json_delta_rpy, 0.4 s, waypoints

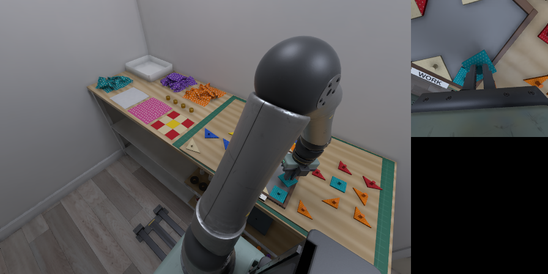R -57 -395 890, 0 -1 -100, -78 -62 0, 12. Base. Camera -18 87 1486, 43 -54 -72, -79 -62 0

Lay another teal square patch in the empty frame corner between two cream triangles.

{"arm": {"position": {"x": 96.5, "y": 36.2, "z": -0.2}, "rotation": {"roll": 0.1, "pitch": -0.1, "yaw": -36.1}, "grip": 0.00}, "base": {"forward": -0.2, "left": 0.0, "turn_left": 0.0}}
